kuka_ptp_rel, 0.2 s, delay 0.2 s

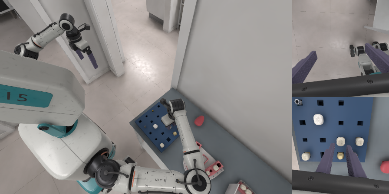R joints 88 60 -86 109 -89 93 -22, 429 -287 941, -1 0 -100, 94 -33 -1, 30. L joints 125 61 -95 101 112 -112 43, 400 330 1145, 0 0 -100, 0 -100 0, 128. Torso joints 364. Base. Camera 131 -388 1786, 37 35 -86, 62 -78 -5

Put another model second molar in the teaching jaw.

R: PTP_REL {A1 -0.04, A2 0.02, A3 0.02, A4 -0.20, A5 0.13, A6 0.00, A7 -0.68}
